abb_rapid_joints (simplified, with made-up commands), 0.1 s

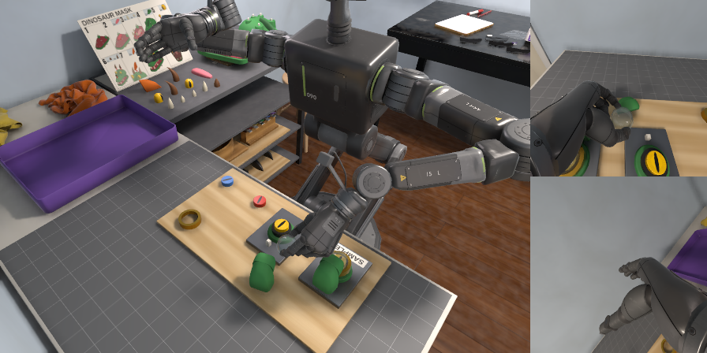R joints 111 53 -61 132 -141 88 -25, 510 -153 435, 77 63 -10, 63 -77 -1, 96, tips 15 -12 123, 21 106 124, 4 106 125, -13 107 122, -28 104 102. L joints 116 70 -114 119 54 -37 102, 544 223 101, 21 -60 -78, -95 -32 -1, 23, tips 15 -20 124, 16 -73 125, 6 -44 64, -10 -42 57, -21 -40 52. Torso joints 179. Base. Camera 934 515 733, -55 -50 -67, -66 75 -2
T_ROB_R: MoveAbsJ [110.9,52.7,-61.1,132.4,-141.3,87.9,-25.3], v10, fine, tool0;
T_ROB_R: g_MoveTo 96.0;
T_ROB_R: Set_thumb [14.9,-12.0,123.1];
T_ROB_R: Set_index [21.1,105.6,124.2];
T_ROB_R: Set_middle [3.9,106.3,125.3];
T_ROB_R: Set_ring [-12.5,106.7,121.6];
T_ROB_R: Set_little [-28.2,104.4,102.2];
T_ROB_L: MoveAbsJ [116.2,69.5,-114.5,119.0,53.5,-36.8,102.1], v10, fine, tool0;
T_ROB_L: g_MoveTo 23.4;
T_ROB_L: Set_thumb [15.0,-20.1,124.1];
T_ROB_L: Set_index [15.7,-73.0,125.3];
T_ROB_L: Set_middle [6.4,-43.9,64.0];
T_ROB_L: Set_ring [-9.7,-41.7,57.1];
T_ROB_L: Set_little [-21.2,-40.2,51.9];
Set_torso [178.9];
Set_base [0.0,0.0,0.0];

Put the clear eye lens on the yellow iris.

T_ROB_R: MoveAbsJ [111.0,52.6,-61.1,132.3,-141.3,87.9,-25.3], v10, fine, tool0;
T_ROB_L: MoveAbsJ [115.0,69.5,-113.0,125.9,51.2,-38.2,103.7], v400, fine, tool0;
T_ROB_L: g_MoveTo 8.5;
T_ROB_L: Set_thumb [16.1,-32.7,122.0];
T_ROB_L: Set_index [16.2,-61.4,123.1];
T_ROB_L: Set_middle [6.4,-44.6,63.5];
T_ROB_L: Set_ring [-10.5,-42.2,55.9];
T_ROB_L: Set_little [-21.1,-40.9,51.4];
Set_base [0.1,-0.2,0.0];
